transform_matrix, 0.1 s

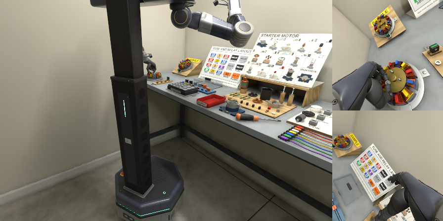R 462 -373 1237, 0 0 -100, 100 0 0, 96, tips 15 -12 123, 21 106 124, 4 106 125, -13 107 122, -28 104 102. L 484 265 906, 0 -1 -100, -98 21 0, 2, tips 17 -34 106, 19 -57 108, 7 -45 64, -10 -42 58, -22 -41 53. Base. Camera -860 -659 1267, 79 46 -40, 50 -87 -1
right matrix: 0.000 1.000 -0.002 0.462 1.000 0.000 0.002 -0.373 0.002 -0.002 -1.000 1.237; gripper: 0.096; thumb: 0.015 -0.012 0.123; index: 0.021 0.106 0.124; middle: 0.004 0.106 0.125; ring: -0.013 0.107 0.122; little: -0.028 0.104 0.102
left matrix: -0.212 -0.977 -0.004 0.484 -0.977 0.212 -0.006 0.265 0.007 0.003 -1.000 0.906; gripper: 0.002; thumb: 0.017 -0.034 0.106; index: 0.019 -0.057 0.108; middle: 0.007 -0.045 0.064; ring: -0.010 -0.042 0.058; little: -0.022 -0.041 0.053
base: 0.000 0.000 0.000

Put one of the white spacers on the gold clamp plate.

right matrix: 0.000 1.000 -0.002 0.462 1.000 0.000 0.001 -0.373 0.001 -0.002 -1.000 1.237
left gripper: 0.000; index: 0.019 -0.056 0.108; little: -0.021 -0.041 0.052
